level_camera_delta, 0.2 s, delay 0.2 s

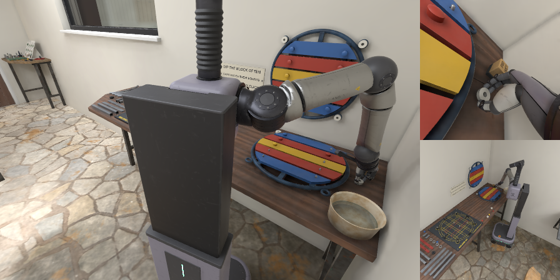R 610 572 637, 0 100 0, 88 0 48, 25, tips 12 20 104, 20 58 106, 5 58 105, -8 34 55. Base. Camera 594, 0 51 86, 100 0 0

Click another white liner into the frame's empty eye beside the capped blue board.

R500501500500500500482t502519494i499490497m500492497r500500498 B500500500
